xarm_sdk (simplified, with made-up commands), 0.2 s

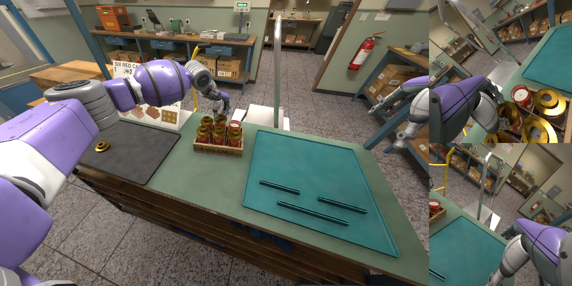R 497 -253 307, 0 0 -100, 100 0 0, 96, tips 15 -12 123, 21 106 124, 4 106 125, -13 107 122. L 645 170 140, -1 0 -100, -92 40 0, 28, tips 15 -22 124, 24 -66 125, 5 -65 125, -11 -44 55. Base. Camera 139 26 508, 66 23 -72, 32 -95 0
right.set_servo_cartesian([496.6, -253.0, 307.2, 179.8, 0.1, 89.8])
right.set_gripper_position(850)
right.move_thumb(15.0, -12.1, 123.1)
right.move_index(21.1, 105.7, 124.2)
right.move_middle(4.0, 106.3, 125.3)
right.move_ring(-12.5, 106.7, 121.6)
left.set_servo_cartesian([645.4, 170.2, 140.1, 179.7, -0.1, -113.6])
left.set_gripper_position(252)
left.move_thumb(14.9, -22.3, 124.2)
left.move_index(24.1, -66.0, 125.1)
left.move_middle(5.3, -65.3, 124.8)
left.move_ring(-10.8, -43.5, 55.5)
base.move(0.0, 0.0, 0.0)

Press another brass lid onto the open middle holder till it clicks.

right.set_servo_cartesian([496.9, -253.2, 306.7, 179.9, 0.1, 89.8])
right.move_thumb(14.9, -12.0, 123.1)
left.set_servo_cartesian([645.9, 170.1, 142.0, 179.8, -0.2, -113.6])
left.set_gripper_position(122)
left.move_thumb(17.9, -50.3, 115.2)
left.move_index(22.1, -53.0, 121.1)
left.move_middle(5.3, -53.3, 119.8)
left.move_ring(-10.3, -42.9, 55.8)
base.move(0.1, 0.0, 0.0)
